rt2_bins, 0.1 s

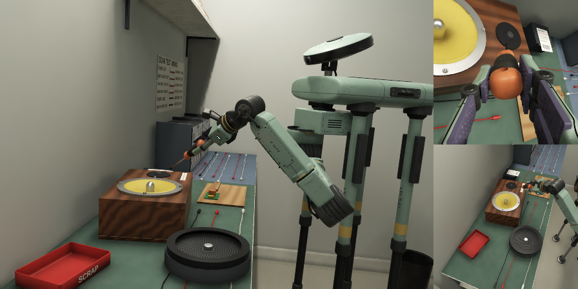R 637 61 267, 43 -69 -58, -43 -73 54, 31. Base. Camera 889 1227 462, -25 -95 -15, -97 25 7

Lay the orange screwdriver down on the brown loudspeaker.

0 127 120 116 123 101 119 255 128 128 128
